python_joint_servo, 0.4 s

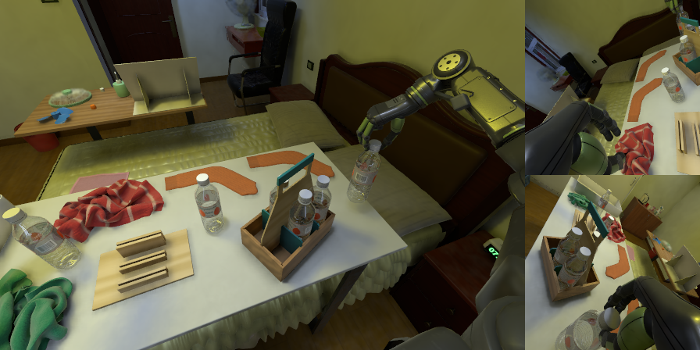R joints 79 71 -61 62 114 -92 -70, 474 -489 1075, 1 1 -100, 45 89 1, 24, tips 14 25 124, 24 65 126, 6 63 125, -10 41 57, -21 40 52. L joints 101 55 -69 64 111 -84 -37, 563 340 1219, 9 -9 -99, -62 78 -12, 23, tips 15 -28 124, 24 -65 126, 6 -66 126, -10 -41 66, -22 -39 59. Torso joints 459. Base. Camera 102 -29 1433, 69 -25 -68, -34 -94 0
right.servo_j([1.374, 1.235, -1.063, 1.073, 1.985, -1.605, -1.214])
right.gripper.move(0.024)
right.move_thumb(0.014, 0.025, 0.124)
right.move_index(0.024, 0.065, 0.126)
right.move_middle(0.006, 0.063, 0.125)
right.move_ring(-0.010, 0.041, 0.057)
right.move_little(-0.021, 0.040, 0.052)
left.servo_j([1.757, 0.959, -1.209, 1.122, 1.929, -1.469, -0.649])
left.gripper.move(0.023)
left.move_thumb(0.015, -0.028, 0.124)
left.move_index(0.024, -0.065, 0.126)
left.move_middle(0.006, -0.066, 0.126)
left.move_ring(-0.010, -0.041, 0.066)
left.move_little(-0.022, -0.039, 0.059)
torso.move(0.459)
base.move(0.000, 0.000, 0.000)

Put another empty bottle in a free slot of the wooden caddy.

right.servo_j([1.566, 1.107, -1.106, 1.094, 1.939, -1.656, -1.012])
right.gripper.move(0.009)
right.move_thumb(0.016, 0.033, 0.122)
right.move_index(0.023, 0.060, 0.124)
right.move_middle(0.006, 0.060, 0.124)
right.move_ring(-0.010, 0.042, 0.057)
left.servo_j([1.761, 0.957, -1.213, 1.118, 1.931, -1.469, -0.650])
left.move_middle(0.006, -0.066, 0.125)
left.move_ring(-0.010, -0.041, 0.065)
left.move_little(-0.021, -0.039, 0.059)
torso.move(0.458)
